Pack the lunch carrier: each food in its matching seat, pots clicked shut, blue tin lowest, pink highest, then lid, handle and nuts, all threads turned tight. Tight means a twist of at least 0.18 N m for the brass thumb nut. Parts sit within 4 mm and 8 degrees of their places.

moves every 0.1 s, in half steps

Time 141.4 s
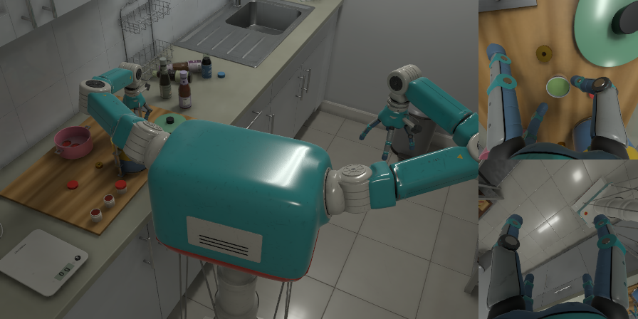C541 R614716525500600500405500530126t500427623i572500623m500572623r428500623e650676463 L405776624500600500596500529054t500534623i591500613m500466623r404500609e392703555

L499542496t500496500i505500495m500504500
L500524498m500505500
L500510498t500496500m500505500
Lt500496500m500505500
Lt500496500m500505500
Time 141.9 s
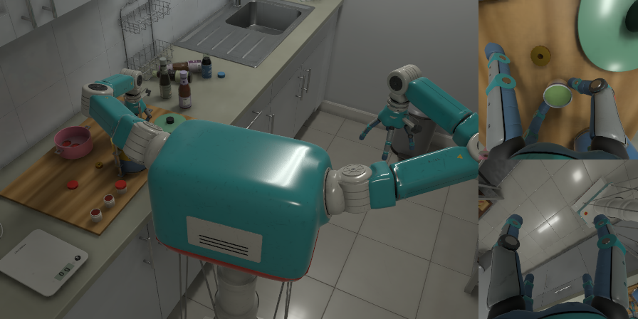C541 R614716525500600500405500530126t500427623i572500623m500572623r428500623e650676463 L405781624500600500596500529042t500528623i592500612m500472623r404500609e393706556

Lt500496500m500505500
Lt500496500m500505500
Lt500498500m500503499
Lt500495498i502500498m500508497r503500503
Lt500493497i499500501m500510496r505500504
Li496500503r505500504
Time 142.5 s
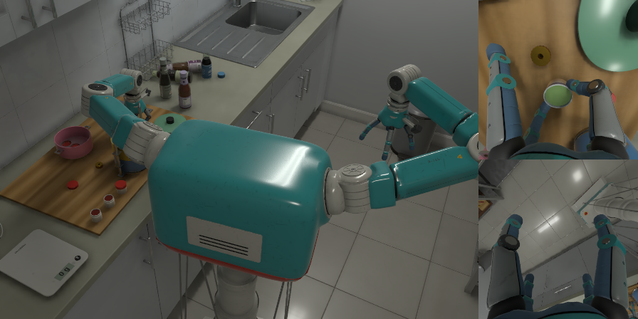C541 R614716525500600500405500530126t500427623i572500623m500572623r428500623e650676463 L405781624500600500596500529037t500526623i591500613m500475623r407500611e393706556

L500494498t500493497i496500503m500511496r505500504
L500482498t500493498i496500503r505500504
L500464498i496500503r505500504
L499438496r506500504
L498414492r506500504
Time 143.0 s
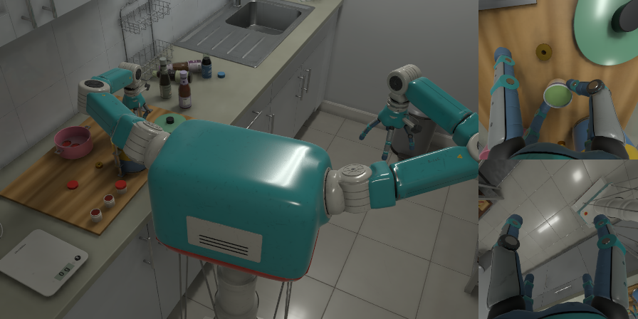C541 R614716525500600500405500530126t500427623i572500623m500572623r428500623e650676463 L405774624500600500596500529037t500525623i586500617m500475623r413500616e392702555

L494396479
L490394463r504500502
L484400442
L480412426502500498500
L475426411r503500502
